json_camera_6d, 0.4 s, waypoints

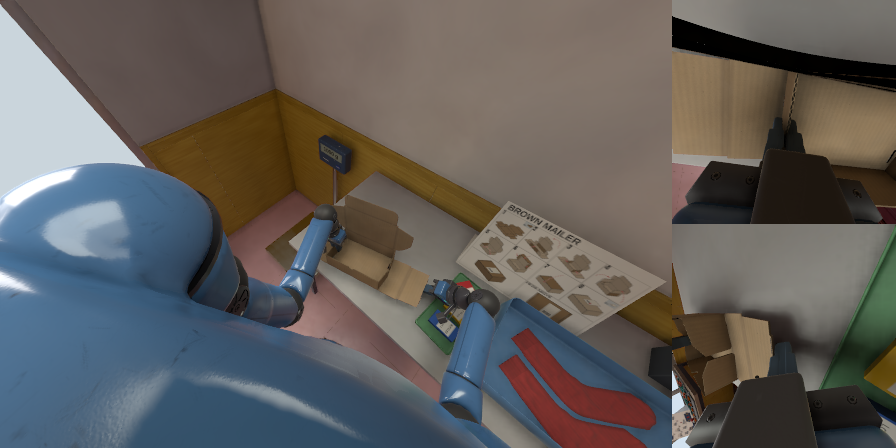R 327 240 834, -40 8 91, 75 60 27, 0. L 7 97 938, 19 58 80, 84 33 -44, 7. Base. Camera 857, 0 -57 -82
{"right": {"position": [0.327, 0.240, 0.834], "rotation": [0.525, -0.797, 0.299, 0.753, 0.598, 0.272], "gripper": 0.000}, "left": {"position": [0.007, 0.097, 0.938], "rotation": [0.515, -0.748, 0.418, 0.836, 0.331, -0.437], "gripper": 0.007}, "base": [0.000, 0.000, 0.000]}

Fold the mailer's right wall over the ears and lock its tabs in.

{"right": {"position": [0.304, 0.205, 0.807], "rotation": [0.521, -0.788, 0.328, 0.717, 0.613, 0.333], "gripper": 0.000}, "left": {"position": [0.012, 0.101, 0.938], "rotation": [0.526, -0.744, 0.413, 0.848, 0.421, -0.320], "gripper": 0.000}, "base": [0.000, 0.000, 0.000]}
